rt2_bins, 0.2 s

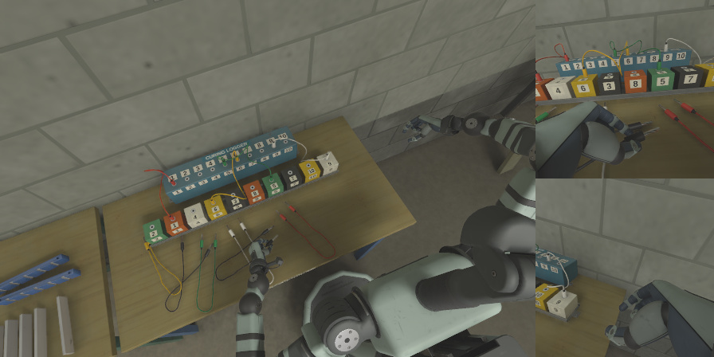R 505 -305 1074, 7 57 -82, 99 -14 -1, 15, tips 13 20 104, 12 59 106, 6 36 62, -8 34 55. L 394 286 853, 27 -62 -74, -93 -38 -2, 2, tips 14 -28 105, 13 -49 106, 6 -37 55, -8 -34 50. Base. Camera 116 325 1915, 45 -12 -89, -37 -93 -6

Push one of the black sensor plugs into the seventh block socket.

0 128 128 128 128 128 128 207 128 128 128 128 128 128 128 128 128 128 128 128 129 130 160 128 128 128 255 128 128 128 128 128 128 128 127 127 128 127 127 128 128 128
